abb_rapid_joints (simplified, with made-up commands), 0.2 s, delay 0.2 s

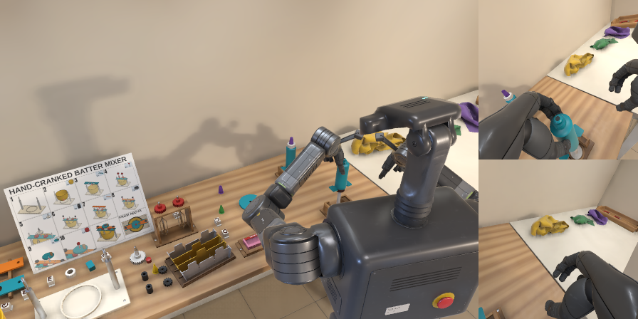R joints 34 41 -29 113 21 -93 84, 518 -277 169, 26 25 -93, 71 -71 0, 40, tips 15 19 125, 24 74 125, 6 74 125, -10 40 66, -21 39 59. L joints 59 3 -52 85 36 -78 51, 529 -114 210, -8 -34 -94, -97 25 0, 33, tips 15 -22 124, 23 -71 126, 6 -69 125, -10 -43 56, -22 -42 51. Torso joints 377. Base. Camera -512 410 1059, 80 -12 -58, -18 -98 -4
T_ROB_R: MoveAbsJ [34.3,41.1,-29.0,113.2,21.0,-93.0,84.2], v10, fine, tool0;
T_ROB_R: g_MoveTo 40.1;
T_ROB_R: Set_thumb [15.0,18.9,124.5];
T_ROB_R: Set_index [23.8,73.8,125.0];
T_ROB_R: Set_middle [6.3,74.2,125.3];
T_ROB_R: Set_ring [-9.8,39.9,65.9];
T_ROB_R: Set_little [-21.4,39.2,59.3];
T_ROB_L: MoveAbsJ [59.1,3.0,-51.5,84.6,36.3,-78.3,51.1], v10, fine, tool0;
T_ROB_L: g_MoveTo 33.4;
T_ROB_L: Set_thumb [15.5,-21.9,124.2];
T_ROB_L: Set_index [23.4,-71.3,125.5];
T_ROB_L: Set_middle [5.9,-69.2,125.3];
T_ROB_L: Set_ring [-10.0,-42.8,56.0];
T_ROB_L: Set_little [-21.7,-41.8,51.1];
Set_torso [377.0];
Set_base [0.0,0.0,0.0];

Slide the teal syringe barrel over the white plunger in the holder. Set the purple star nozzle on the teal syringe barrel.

T_ROB_R: g_MoveTo 40.4;
T_ROB_R: Set_thumb [15.1,18.2,124.2];
T_ROB_R: Set_index [23.7,73.9,125.0];
T_ROB_R: Set_middle [6.3,74.7,125.4];
T_ROB_R: Set_ring [-9.8,40.0,66.1];
T_ROB_R: Set_little [-21.0,39.2,59.5];
T_ROB_L: MoveAbsJ [55.5,3.6,-51.4,82.4,36.5,-73.8,49.6], v150, fine, tool0;
T_ROB_L: g_MoveTo 18.4;
T_ROB_L: Set_thumb [17.7,-42.0,119.2];
T_ROB_L: Set_index [22.1,-59.3,122.6];
T_ROB_L: Set_middle [5.5,-60.6,122.0];
T_ROB_L: Set_ring [-10.2,-43.1,55.8];
T_ROB_L: Set_little [-21.1,-41.0,51.8];
Set_base [0.0,-0.1,0.0];
